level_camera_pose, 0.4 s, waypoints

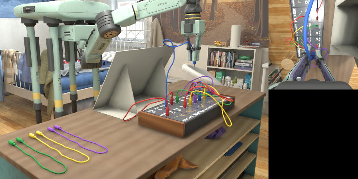R 245 138 1109, 4 100 -5, -75 6 66, 11. Base. Camera 368, 0 24 97, 100 0 0
R561535527504600495425506566011 B500500500

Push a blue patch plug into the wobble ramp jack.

R575546547497600492425503566006
